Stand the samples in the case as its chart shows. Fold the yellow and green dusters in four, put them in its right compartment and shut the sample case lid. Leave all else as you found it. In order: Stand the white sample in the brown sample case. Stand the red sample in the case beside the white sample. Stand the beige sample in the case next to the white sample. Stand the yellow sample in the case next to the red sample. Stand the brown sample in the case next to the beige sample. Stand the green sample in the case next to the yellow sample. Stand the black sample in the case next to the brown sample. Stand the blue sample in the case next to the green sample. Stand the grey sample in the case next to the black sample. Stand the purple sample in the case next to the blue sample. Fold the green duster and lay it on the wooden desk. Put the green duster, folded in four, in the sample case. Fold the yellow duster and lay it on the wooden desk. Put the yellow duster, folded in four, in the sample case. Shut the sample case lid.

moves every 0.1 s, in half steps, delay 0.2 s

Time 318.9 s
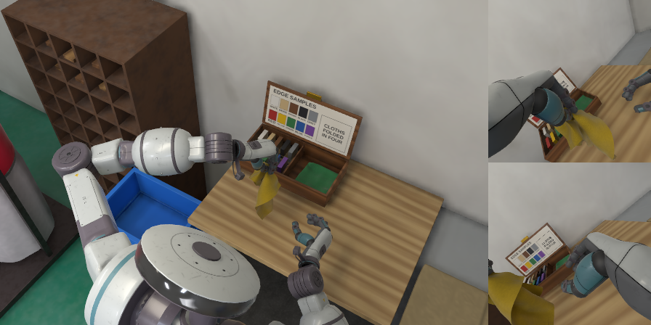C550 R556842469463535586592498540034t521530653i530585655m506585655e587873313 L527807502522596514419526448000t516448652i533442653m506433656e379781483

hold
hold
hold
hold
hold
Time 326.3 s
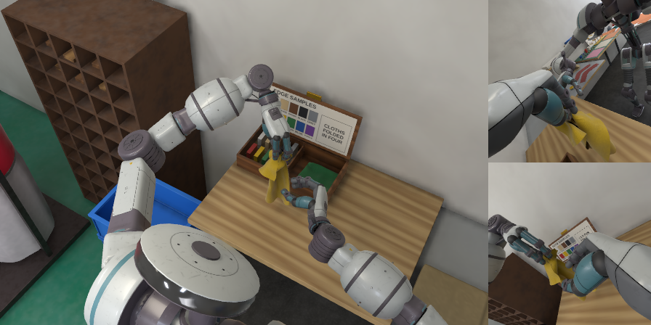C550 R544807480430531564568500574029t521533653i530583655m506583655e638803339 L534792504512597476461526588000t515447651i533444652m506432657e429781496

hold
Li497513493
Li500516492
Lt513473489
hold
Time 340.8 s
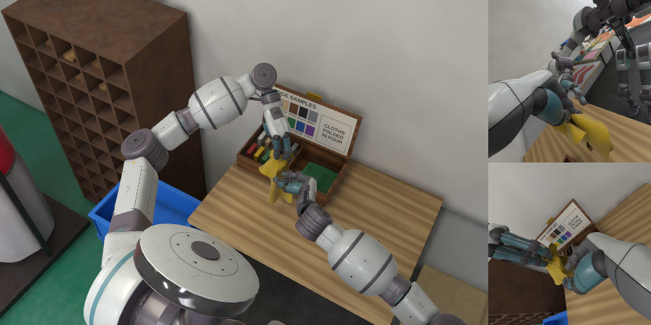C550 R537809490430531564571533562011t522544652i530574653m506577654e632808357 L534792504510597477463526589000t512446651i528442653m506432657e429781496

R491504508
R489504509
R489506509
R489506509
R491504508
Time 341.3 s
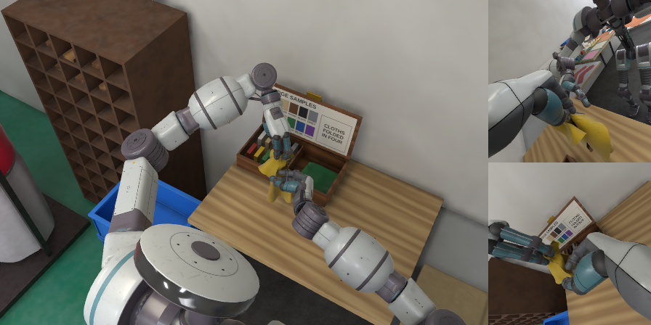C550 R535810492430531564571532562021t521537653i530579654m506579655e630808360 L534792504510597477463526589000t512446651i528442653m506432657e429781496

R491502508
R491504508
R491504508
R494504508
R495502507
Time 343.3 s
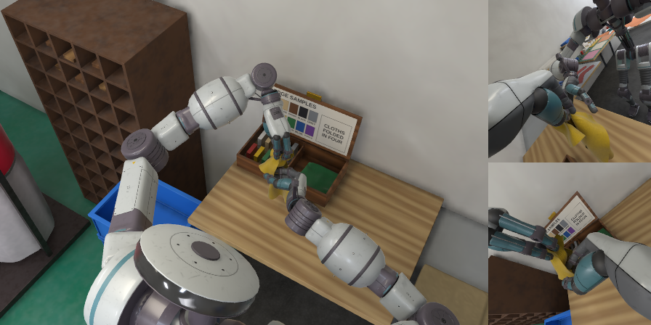C550 R530812496430531564571532563021t521537653i530579654m506579655e628811365 L534792504510597476463526589000t512446651i528442653m506432657e429781496

hold
hold
Rt500503500m500498500
Rt500507500i500496501m500495500
Rm500495500
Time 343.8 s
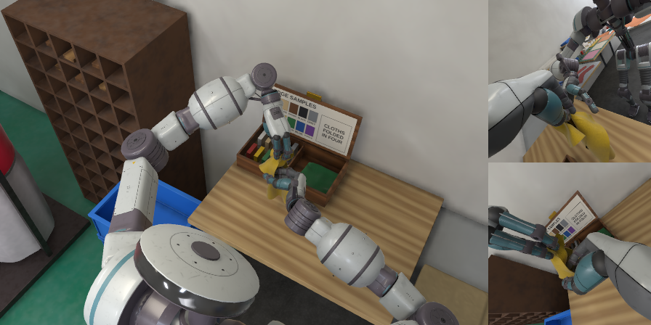C550 R530812496429531564571532563020t521538654i530579654m506579655e627811365 L534792504510597476463526589000t512446651i528442653m506432657e429781496

Rt500506500i500495500m500495500
Rt500505500i500494500m500494500
Rt500505500i500493500
Rt500505500i500494500m500494500
Rt500505500i500492500m500494500
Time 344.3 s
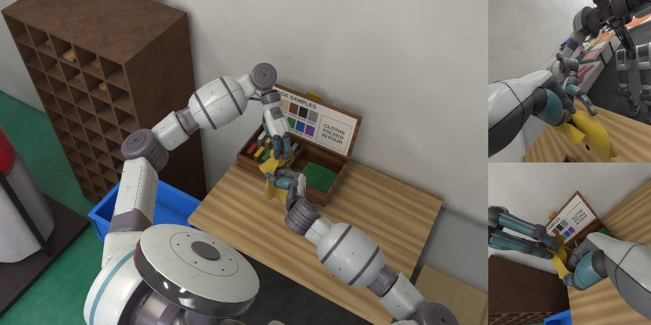C550 R530812496429531564571532563003t522547654i530571655m506570655e627811365 L534792504510597476463526589000t512446651i528442653m506432657e429781496

Rt500505499i500493499m500494499
Rt500507499i500492498m500494499
Rt500509498i500491497m500498499
Rt502522492i499486494m500495497
Rt503534486i498478491m501491495
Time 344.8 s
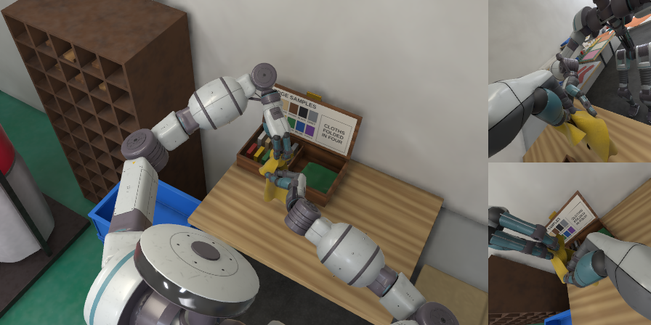C550 R530812496429531564571532563000t522548655i530565655m506563655e627811365 L534792504510597476463526589000t512446651i528442653m506432657e429781496

Rt504537484i498476489m501490495
hold
hold
hold
hold
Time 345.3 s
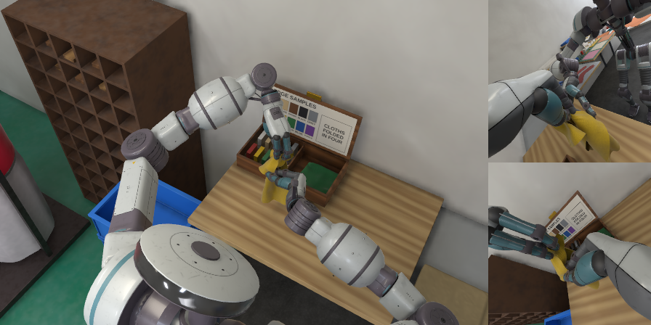C550 R530812496429531564571532563000t523552654i532565656m506561653e627811365 L534792504510597476463526589000t512446651i528442653m506432657e429781496

hold
R500496500e504492502 L502496499t512477491i500512494m501513493
R502494499e504488502 L502492499t511495498i501496500m500501496
R504488499 L503486497t510515502i502479502m500489497
R506484498 L503480497t511523503i502474502m501485498
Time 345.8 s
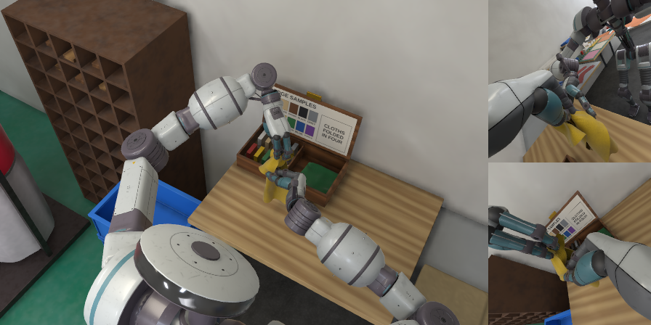C550 R530812496429531564571532563000t522552654i532565656m506561653e628811365 L534792504510597476463526589000t511446651i527441653m505431657e430781496

R506482495 L503478497t512527504i501473502m501485499
R508480494 L503476497t503515501i500487500m500491500
R507480496 L503474497t500504500i500497500m500497500
R507478496 L504474499
R507480496 L504476499
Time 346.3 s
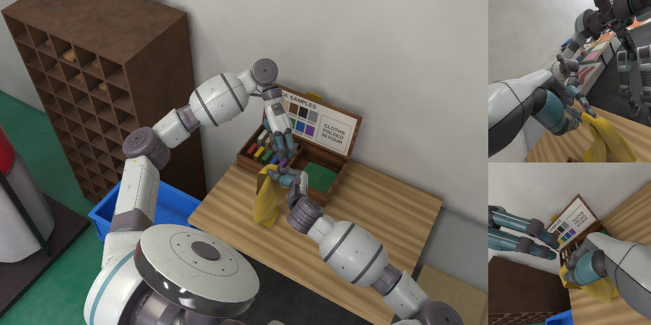C550 R531807495429531564571532563000t522552654i532565656m506561653e629808365 L535787503510597476463526589037t523471653i530413654m506414654e431779497

R507478496 L504476499i500501500e506482500
R507480496 L503476497
R505482496 L503478497
R505488496 L503486497
R503490497e504488499 L502488499
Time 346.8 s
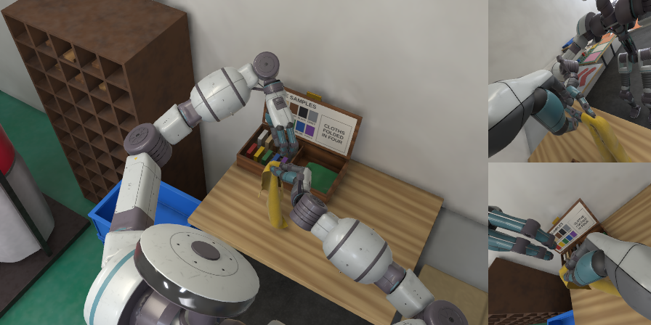C550 R533802494429531564571532563000t522552654i532565656m506561653e630804364 L536780503510597477463526589035t522470653i530415655m506414655e433775497

Re504490499
hold
L500500500
hold
hold
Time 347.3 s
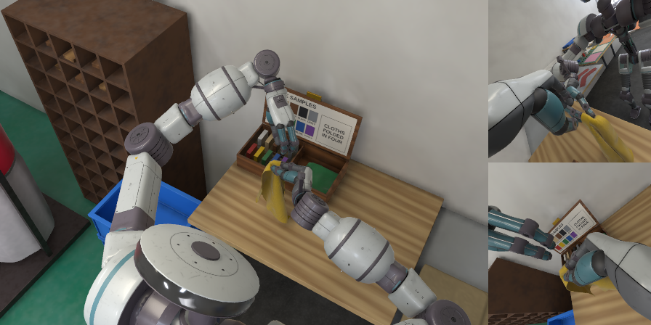C550 R533801494429531564571532563000t522552654i532565656m506561653e631803364 L536779502510597477463526589035t522470653i530415655m506414655e433775497

hold
hold
hold
hold
hold
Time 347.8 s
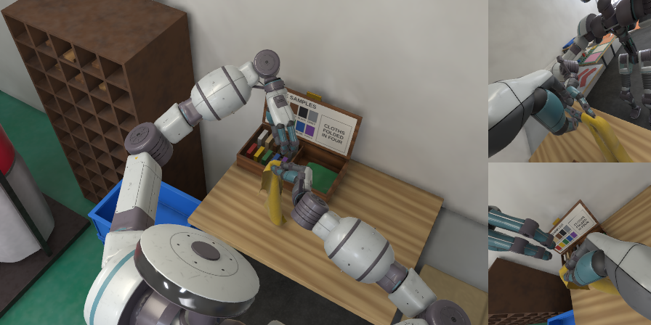C550 R534801494429531564571532563000t522552654i532565656m506561653e631803364 L536779502510597477463526589035t522470653i530415655m506414655e434775497

R506496498497498497500 L493496504499496498500
R512490495496496493500 L483494511499492498500
R518484493497494487500 L470490517499486498500
R521482490494490484500 L461488522499482498500
R527476488493488480500 L451490526499478498500e432498494
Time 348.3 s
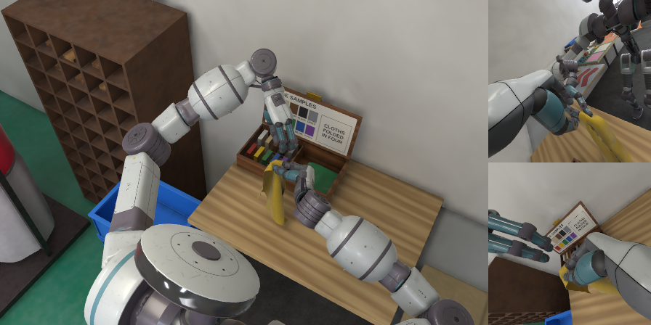C550 R536799493430535562571530564000t522552654i532565656m506561653e633799363 L533777504512596476459526587035t522470653i530415655m506414655e430775497

R531472487491488476500 L448494528499474496500e420498492
R532474486491488476500 L453502521499470496500
R532474486491486476500 L462512514497466497500
R532474486491486474500e514436483 L474516506497466497500
R532474486491486474500e511436485 L481516503499466496500
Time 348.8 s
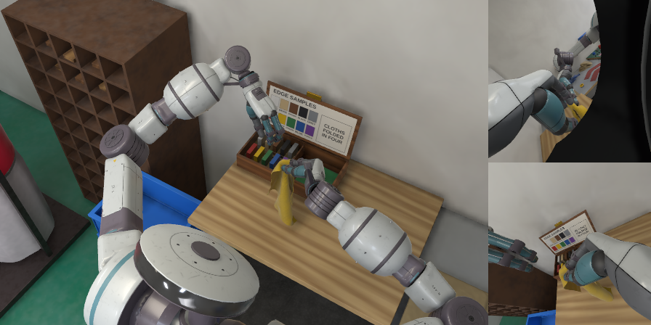C550 R543794489432552551569522569000t522552654i532565656m506561653e637785358 L522777510520596479440528575035t522470653i530415655m506414655e411776495

R532476486491486476500 L484520500499466496500
R534478487491486476500 L486524499498466494500
R528482490489486475500 L489526496498466494500
R522486492489486475500 L488530495498466494500
R518486493491488476500 L489530493499466496500e427504470
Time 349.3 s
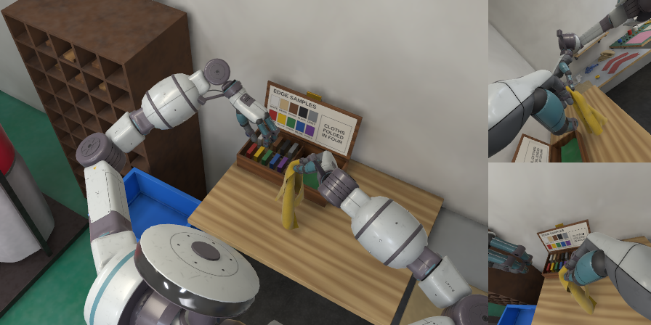C550 R552789485439570539563513576000t522552654i532565656m506561653e639772355 L519782510528595485421532553035t522470653i530415655m506414655e393780490

R516488494492488475500 L489532493499466496500
R518488493492486475500 L489530493499466496500
R519490495489486475500 L489532493499466496500
R520490493489486475500 L491532492499466496500
R518490493492486475500e494464508 L491532492500466494500
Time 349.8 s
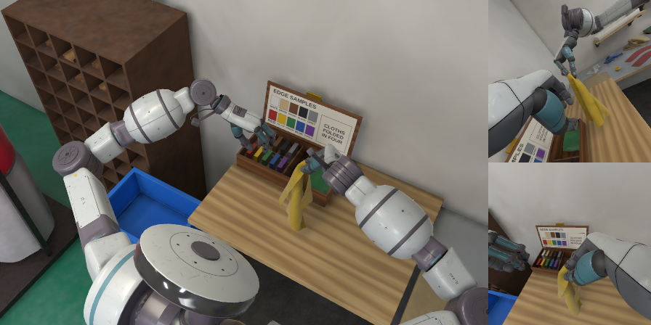C550 R556787483450582528557507582000t522553654i532565656m506561653e638765356 L517789509533594492411534530035t522470653i530415655m506414655e380781484

R518490493492488475500e497464503 L491532492500466494500
R518488493492488475500 L491530492499466496500
R518490493489486475500 L491530492499466496500
R520494493489486475500 L491532492499466496500
R519492495491488476500 L491532492499468496500
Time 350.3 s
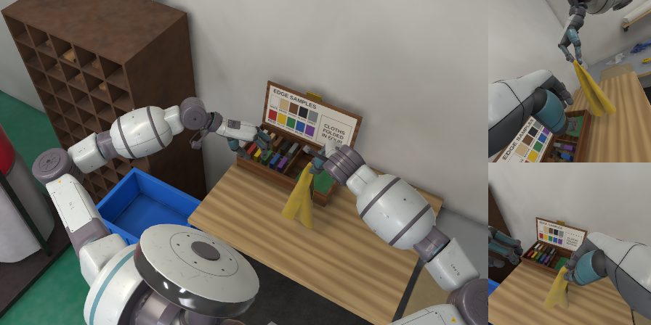C550 R562785480468594515547502588000t522553654i532565656m506561653e637756358 L515798507538593503407538500035t522470653i530415655m506414655e365780475

R518492493491488476500 L491532492499468496500
R516492491492486475500 L491530492499466496500
R518492493492486475500 L492530491499466496500
R516494494492488478500 L494528492499470496500
R515492496492490481500e492472506 L495524494500474497500e491500492
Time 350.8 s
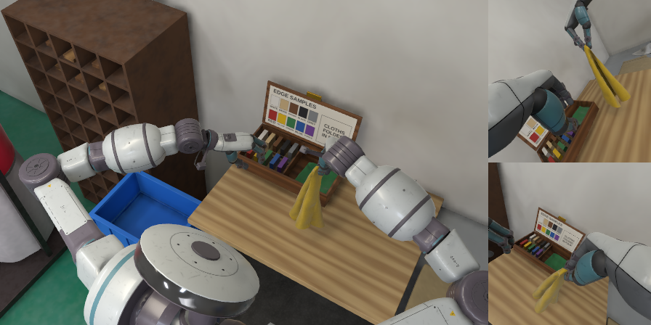C550 R568783478487599505536499593000t522553654i532565656m506561653e635751360 L512805506539591513413541472035t522470653i530415655m506414655e358779469

R510496497494492484500 L496520495500478497500
R507496496495494488500 L497512497502484499500
R503498497496496493500 L497510497500492500500
R502500499
hold
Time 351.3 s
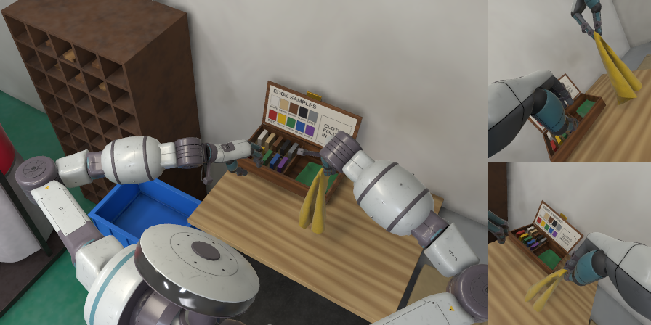C550 R571782477499600500530500595000t522553654i532565656m506561653e634746361 L511810505538590520420543458035t522470653i530415655m506414655e356780468

hold
hold
hold
hold
hold
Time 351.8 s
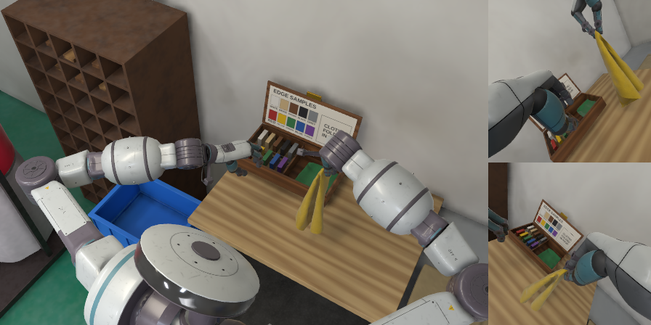C550 R571782477500600500530500595000t522553654i532565656m506561653e634746361 L511810505538591519420543458035t522470653i530415655m506414655e356780468

hold
hold
hold
hold
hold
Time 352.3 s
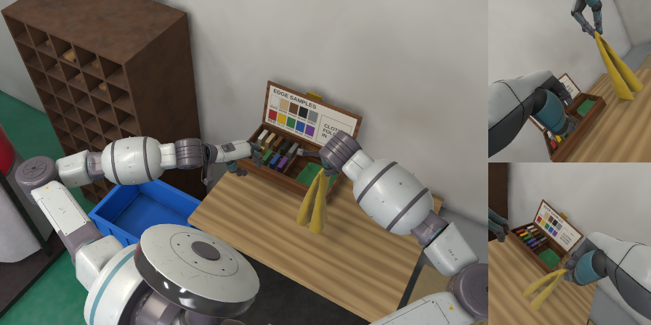C550 R571782477500600500530500595000t522553654i532565656m506561653e634746361 L511810505538591519420543458035t522470653i530415655m506414655e356780468

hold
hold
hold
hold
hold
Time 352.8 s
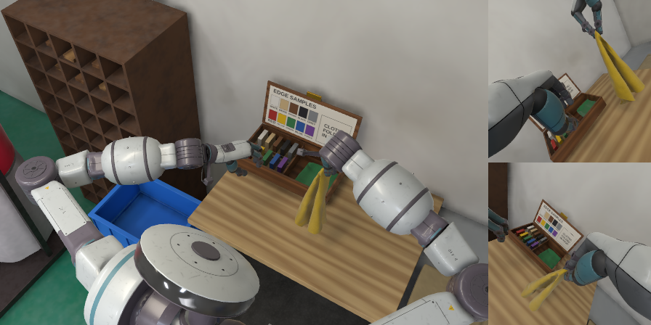C550 R571782477500600500530500595000t522553654i532565656m506561653e634746361 L511810505538591519420543458035t522470653i530415655m506414655e356780468

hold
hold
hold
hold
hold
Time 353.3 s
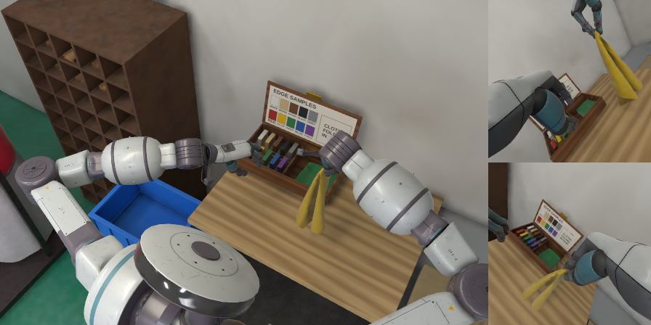C550 R571782477500600500530500595000t522553654i532565656m506561653e634746361 L511810505538591519420543458035t522470653i530415655m506414655e356780468

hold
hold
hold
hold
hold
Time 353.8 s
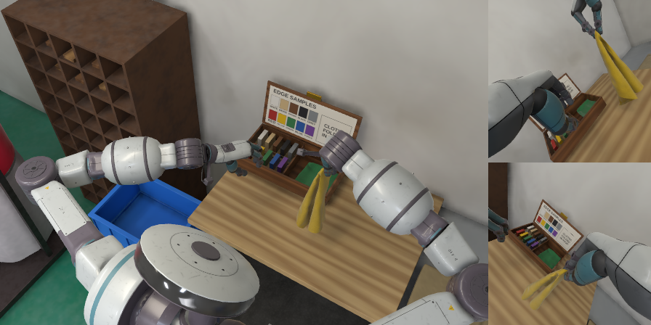C550 R571782477500600500530500595000t522553654i532565656m506561653e634746361 L511810505538591519420543458035t522470653i530415655m506414655e356780468

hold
Lt500499500
R500500500500496500500 L503502500496500498500
R500498500501490502500 L507504499493500498500t500493499i500504499m500502499
R500498500501482502500 L511508501487502497500t500499500i500501500m500502500
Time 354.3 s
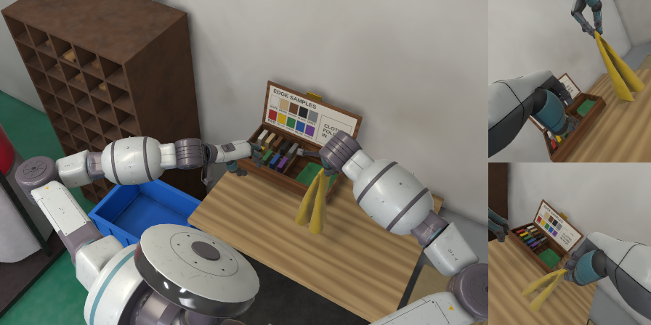C550 R571782477500600500529500596000t522553654i532565656m506561653e634746361 L512810505538591519420542458034t522469653i530415655m506414655e356780468

R503500500503478500500 L515510503483504496500t500496499i500502499
R503500500503472500500 L518512503479504494500t501490498i500506499m500503499
R502500499501470502500 L520514502476502494500t500499500i500500501m499500500
R502498499501468502500 L521514500475502495500t500496499i500503500m500502499
R500500500501468502500t504532485 L520516502476504494500t499507502i500497501m500499501
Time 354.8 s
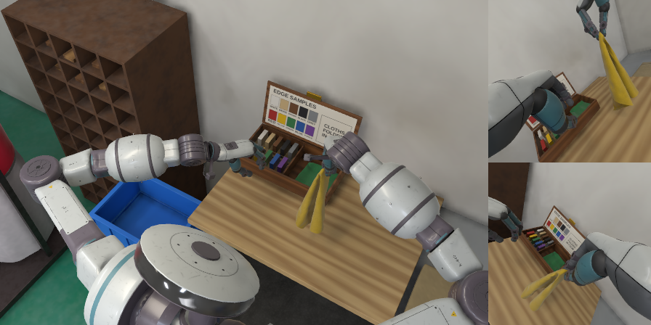C550 R571782477499600501512499599000t522553654i532565656m506561653e636749359 L515812505541591506420540455023t522461652i530420653m506417654e359781470

R501500502501468502500e507512486 L521516500476504494500t499505501
R501500502501468502500 L520516502476504494500
R502498499501468502500 L520516502476504494500t500502500
R502500499501468502500 L520516502476504494500
R500500500501468502500 L521516503476504494500
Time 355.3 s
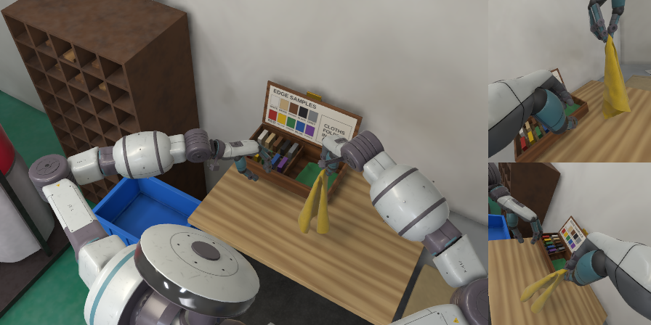C550 R571782477498600502484498599000t521553653i532565656m506562654e637753356 L520816504546588486420533449029t521467653i530417655m506416655e363784473

R501498502501466502500 L523516502476504494500
R500500500501466502500 L523518502475504495500
R501500502501468502500 L520518502475502495500
R500500500501468502500e498512510 L521516500476502494500
R500498500501468502500 L521518500476504494500
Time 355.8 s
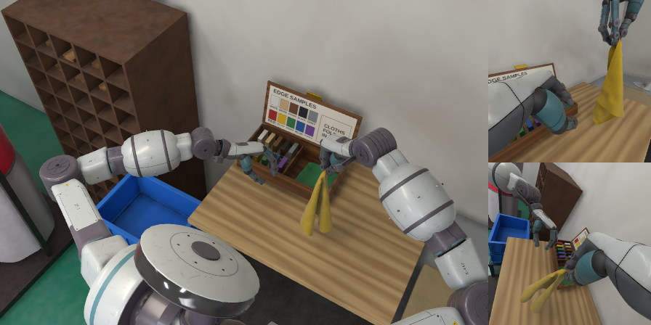C550 R571782477497600503456496590000t521553653i532565656m506562654e638758356 L526820504549580466420526446030t521467653i530417655m506416655e369788476

R502498499501468502500 L521516500475504492500
R503502500501468502500 L521518500475504492500e523526509
R501500502501468502500 L521518500476504494500
R498500501501468502500 L521518500476504494500
R500500500500468500500 L521520500475502495500
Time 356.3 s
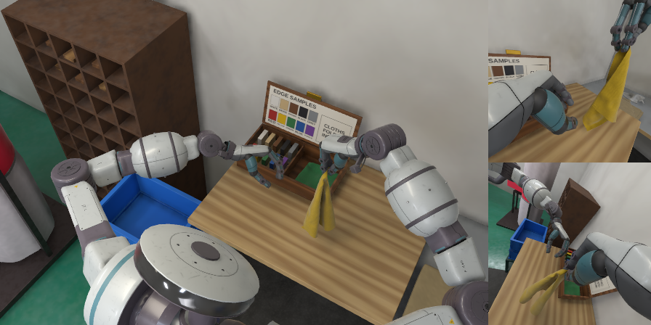C550 R571782477494600503431494572000t521553653i532565656m506562654e637763360 L532824503552567447419518444030t521467653i530417655m506416655e376796479

R500500500500468500500e491508526 L521518500475502495500
R500498500500468500500 L521518500476504494500
R500500500501466502500 L521520500476504494500
R500502500501466502500 L521520500476504494500
R501500502500468500500 L523520499476504494500
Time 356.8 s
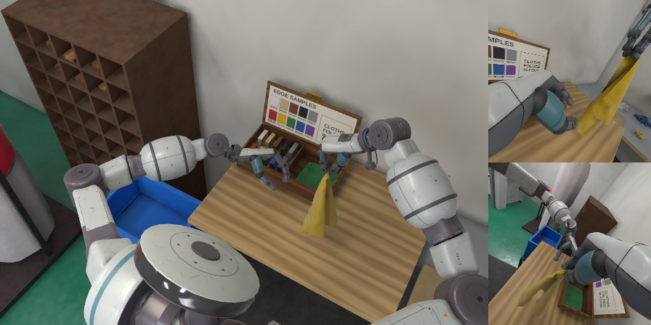C550 R571781477493600503413493550000t521553653i532565656m506562654e635766366 L537828502553551433418510444030t521467653i530417655m506416655e383805480

R501498502500468500500e486500530 L523518499476504494500
R498500501500468500500 L521520498475504495500
R498500501500470500500 L520516499478502495500
R500500500500474500500 L517516499481502495500
R500500500500480500500 L514512498486502496500
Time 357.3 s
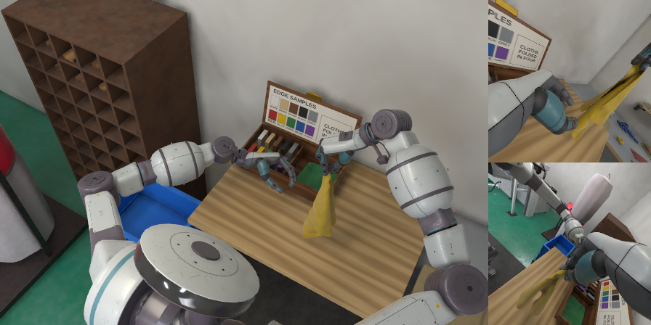C550 R571781477492600502403491524000t520553653i532564655m506562654e631768374 L543832502552534422416503445030t521467653i530417655m506416655e391814480

R500500500500486500500 L510510499489502496500
L506504498
L502500499497500500500
hold
hold
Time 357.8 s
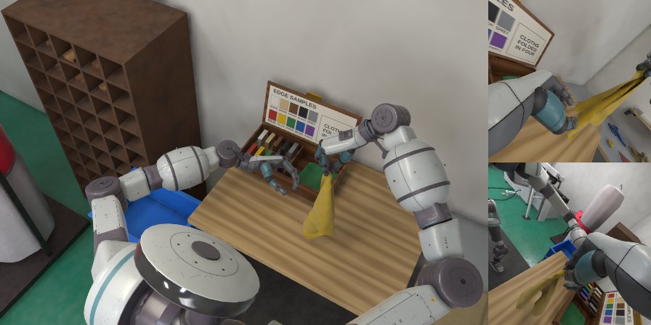C550 R571781477491600501401491513000t520553653i532564655m506562654e630768377 L545833501552526419416500446030t521467653i530417655m506416655e394818480

R500500500500498500500
hold
hold
hold
L500500500
